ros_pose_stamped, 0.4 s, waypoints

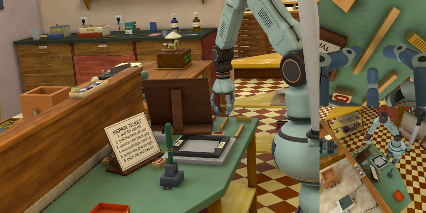R 327 -269 58, 0 0 -100, -100 -5 0, 36, tips 0 -26 146, 22 13 147, -22 13 147. Base. Camera -140 1678 650, 35 -90 -26, -94 -34 -8
pose: {position: {x: 0.3272, y: -0.2686, z: 0.0576}, orientation: {x: -0.726, y: 0.688, z: 0.001, w: 0.002}}
gripper: {position: 0.0356}
thumb: {thumb_x: 0.0000, thumb_y: -0.0261, thumb_z: 0.1465}
index: {index_x: 0.0220, index_y: 0.0129, index_z: 0.1465}
middle: {middle_x: -0.0223, middle_y: 0.0130, middle_z: 0.1466}
base: {forward: 0.0000, left: 0.0000, turn_left: 0.000}

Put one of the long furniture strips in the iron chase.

pose: {position: {x: 0.3274, y: -0.2687, z: 0.0469}, orientation: {x: -0.724, y: 0.690, z: 0.002, w: -0.001}}
gripper: {position: 0.0358}
thumb: {thumb_x: 0.0000, thumb_y: -0.0259, thumb_z: 0.1462}
index: {index_x: 0.0223, index_y: 0.0132, index_z: 0.1466}
middle: {middle_x: -0.0226, middle_y: 0.0131, middle_z: 0.1467}
